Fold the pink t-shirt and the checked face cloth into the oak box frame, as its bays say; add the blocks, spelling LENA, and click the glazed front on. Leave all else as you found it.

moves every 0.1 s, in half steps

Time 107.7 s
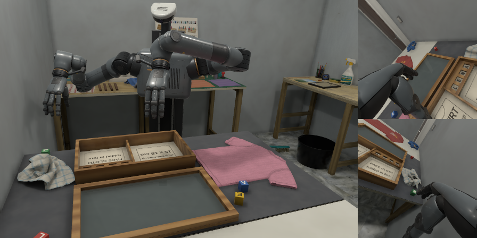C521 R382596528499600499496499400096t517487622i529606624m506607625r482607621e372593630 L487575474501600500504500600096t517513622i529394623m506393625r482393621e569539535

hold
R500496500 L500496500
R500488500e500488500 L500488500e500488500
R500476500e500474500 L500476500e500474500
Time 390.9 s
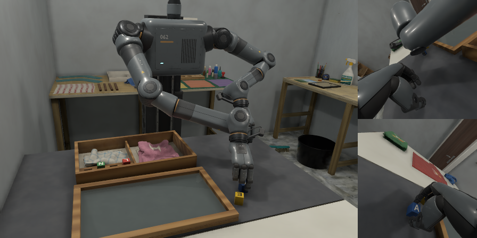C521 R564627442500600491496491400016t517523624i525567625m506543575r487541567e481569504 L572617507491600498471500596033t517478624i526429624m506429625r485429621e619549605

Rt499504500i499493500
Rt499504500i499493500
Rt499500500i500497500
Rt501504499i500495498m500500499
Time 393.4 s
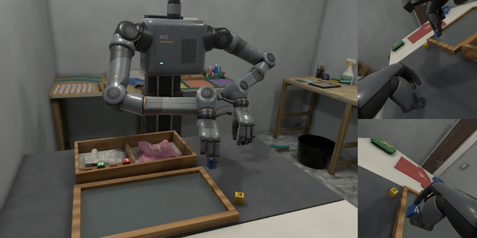C521 R534607446500598482500482402011t517525624i525562625m506545563r486542557e446575501 L572617507491600498471500596033t517478624i526429624m506429625r485429621e619549605

R402498501500498500500e404498518
R401498499500498500500e406492521
R401498499e407486525
R401498499502498501500e407478529
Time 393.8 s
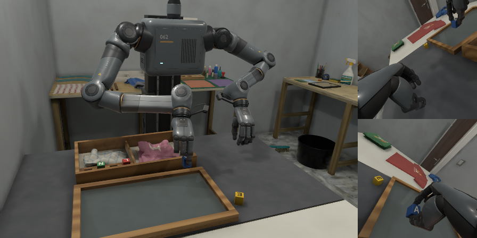C521 R513607446501598482501482402011t517525624i525562625m506545563r486542557e426573506 L572617507491600498471500596033t517478624i526429624m506429625r485429621e619549605

R401500499e407472531
R399500498499498502500
R397500498500498500500
R400498496500498500500
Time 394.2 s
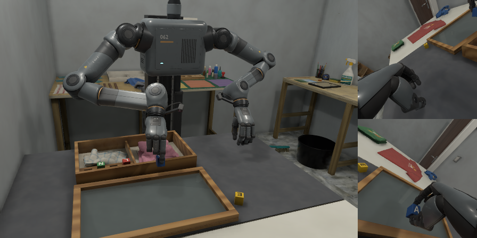C521 R491607446501598482503482402011t517525624i525562625m506545563r486542557e406566514 L572617507491600498471500596033t517478624i526429624m506429625r485429621e619549605

R399498498e421438541
R399500500500498500500
R399500500
R400500503499498502500
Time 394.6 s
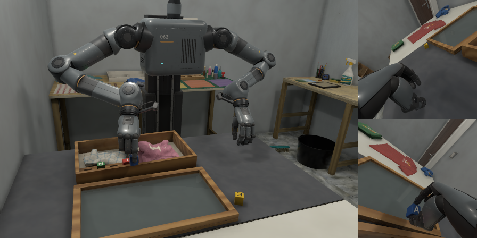C521 R469607446501598482505482402011t517525624i525562625m506545563r486542557e389551524 L572617507491600498471500596033t517478624i526429624m506429625r485429621e619549605

R400498505
R401500507500498500500e456402540
R400502509
R397506514
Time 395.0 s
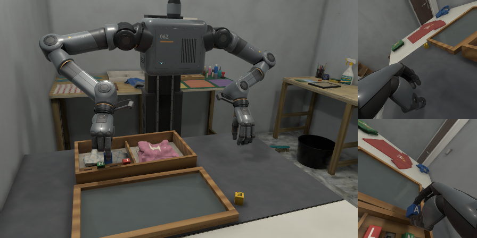C521 R448606447501598482507482402011t517525624i525562625m506545563r486542557e380531533 L572617507491600498471500596033t517478624i526429624m506429625r485429621e619549605

R397512521499498502500
R425526519
R454538511
R481546503
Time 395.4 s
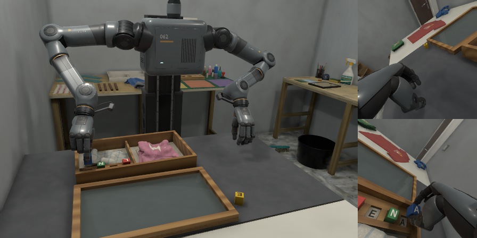C521 R433610451501598482508482402011t517525624i525562625m506545563r486542557e377526543 L572617507491600498471500596033t517478624i526429624m506429625r485429621e619549605

R496546501500500500500
R499528502
R499508502
hold
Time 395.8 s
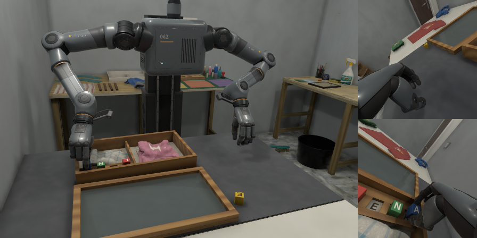C521 R431618451501598482508482402011t517525624i525562625m506545563r486542557e378532544 L572617507492600498471500596033t517478624i526429624m506429625r485429621e619549605

hold
R500502500502500501500
R500504500504500501500
R500502500504500501500
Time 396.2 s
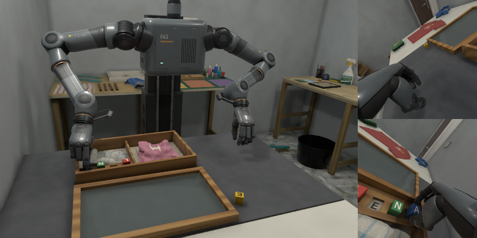C521 R431618451501599483508483402011t517525624i525562625m506545563r486542557e378532543 L572617507492600498471500596033t517478624i526429624m506429625r485429621e619549605

R502502501504498501500
R502502501506498502500
hold
R502502499504500501500
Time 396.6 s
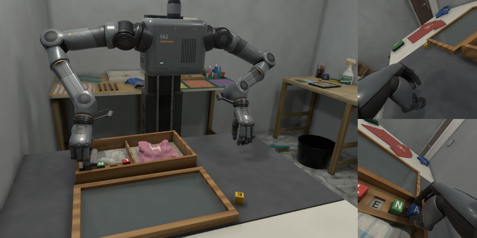C521 R432619451500599486509486401011t517525624i525562625m506545563r486542557e378530541 L572617507492600498471500596033t517478624i526429624m506429625r485429621e619549605

R502504501506498502500
hold
hold
R500500500
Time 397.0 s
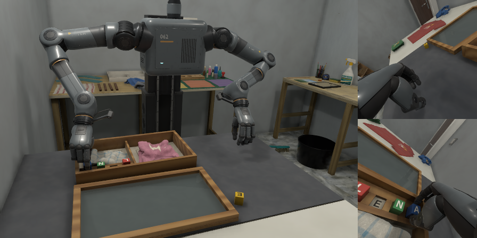C521 R432619451500599489510489401011t517525624i525562625m506545563r486542557e378528539 L572617507492600498471500596033t517478624i526429624m506429625r485429621e619549605

hold
hold
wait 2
R502500501501500498500
hold
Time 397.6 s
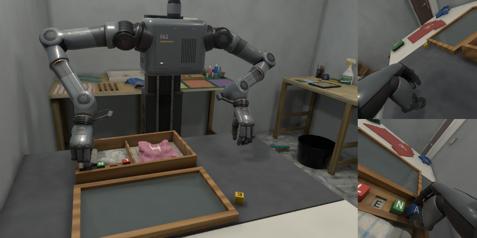C521 R432619451500599489510489401011t517525624i525562625m506545563r486542557e378528539 L572617507492600498471500596033t517478624i526429624m506429625r485429621e619549605

hold
R500502500502500501500
R500504500
R500504500
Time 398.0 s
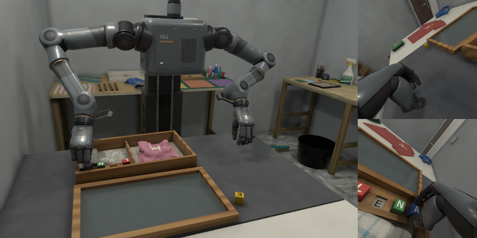C521 R432620451500600490510490401011t517525624i525562625m506545563r486542557e378528538 L572617507492600498471500596033t517478624i526429624m506429625r485429621e619549605

R500504500
hold
hold
hold
R500502500
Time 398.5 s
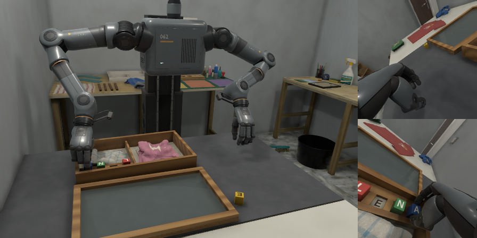C521 R432620451500600490510490401011t517525624i525562625m506545563r486542557e378529539 L572617507492600498471500596033t517478624i526429624m506429625r485429621e619549605

R500504500
R500506500
hold
R500502500
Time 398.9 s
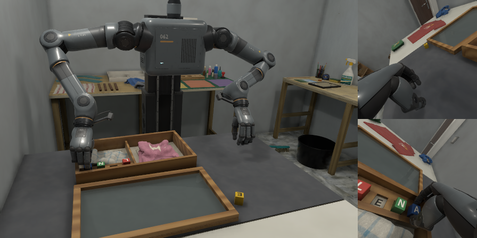C521 R432621451500600490510490401011t517525624i525562625m506545563r486542557e378530539 L572617507492600498471500596033t517478624i526429624m506429625r485429621e619549605

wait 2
Rt501506499i499494498
Rt500499500i500499500
Ri500501500
Rt500498500i500501500
Rt500498500i500502500
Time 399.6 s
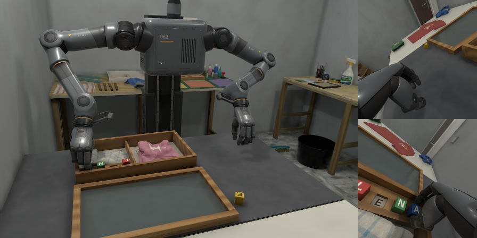C521 R432621451500600490510490401014t516524624i525564626m506545563r486542557e378530539 L572617507492600498471500596033t517478624i526429624m506429625r485429621e619549605

Rt500497500i500502500
Rt500496500i500502500
hold
Rt500496500
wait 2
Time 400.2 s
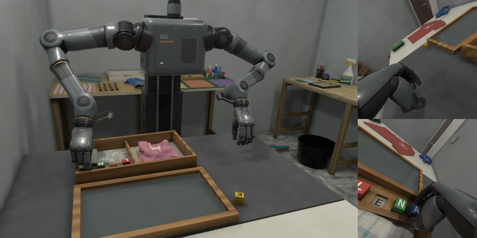C521 R432621451500600490510490401019t516520623i525566626m506545563r486542557e378530539 L572617507492600498471500596033t517478624i526429624m506429625r485429621e619549605

Rt501498500
hold
hold
R500494500t500503500i500502499m500499504r500499504
R500488500t499505500m500500506r500499505e500484494
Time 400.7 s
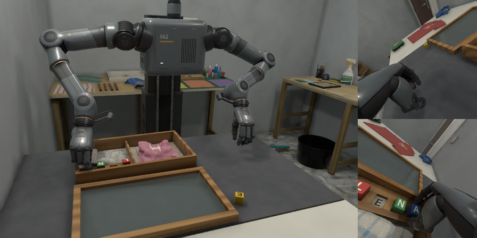C521 R432620451500600490510490401019t517520623i525566625m506544565r487542558e378530539 L572617507492600498471500596033t517478624i526429624m506429625r485429621e619549605

R500482500m500500506r500499505e500478494
R500476500t500503500i500501500m500500506r500499505e500474494
R502472499501500498500t500502500m500499505r500499504e500470494
R504472499m500500504r500499504e500464492
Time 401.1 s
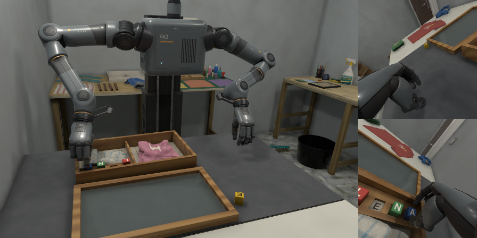C521 R433615451501600490510490401015t517524623i525568625m506543573r487540565e378524538 L572617507492600498471500596033t517478624i526429624m506429625r485429621e619549605

R507472498
R509476496m500500502
R509480496502500501500m500500501
R507488498
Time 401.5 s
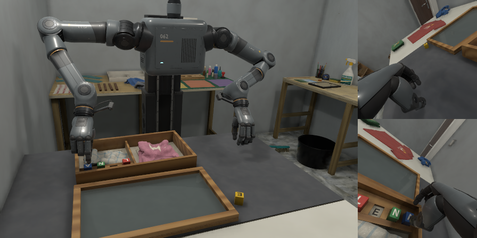C521 R434611451501600491510491401015t517525623i525568625m506544575r487540566e378518535 L572617507492600498471500596033t517478624i526429624m506429625r485429621e619549605

R504492499
hold
hold
hold
R517500498500502500500t500494500i500506500
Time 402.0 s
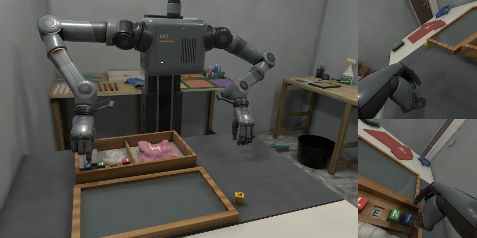C521 R435610451501600491510491401015t517525623i525568625m506544575r487540566e379517535 L572617507492600498471500596033t517478624i526429624m506429625r485429621e619549605

R535498495t500492500i501508500
R554494491500506500500
R569492489500508500500
R586492489500508500500
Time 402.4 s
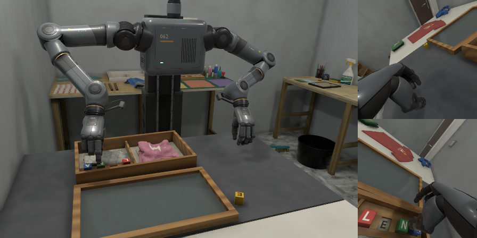C521 R445609449501600491506491401026t517517623i526576625m506544575r487540566e380526531 L572617507492600498471500596033t517478624i526429624m506429625r485429621e619549605

R592494489500508500500
R597494486500508500500 L502500501
R597494484500508500500 L500500500
R597494484500510500500e560582445 L500500500
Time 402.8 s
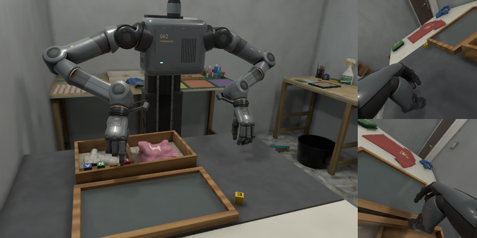C521 R465608446500600491499491400027t517517623i526576625m506544575r487540566e388547522 L572617507492600498471500596033t517478624i526429624m506429625r485429621e619549605

R595494486500510500500
R593496485500510500500
R593498485500508500500
R593498483498508499500
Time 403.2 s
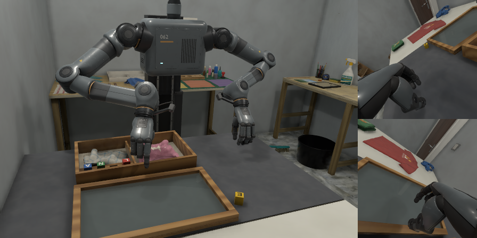C521 R485607443499600492492492401027t517517623i526576625m506544575r487540566e405562510 L572617507492600498471500596033t517478624i526429624m506429625r485429621e619549605

R594498481498510499500
R594500481500512500500e597528453
R594502479500512500500e600518456
R596502480500512500500e605514463
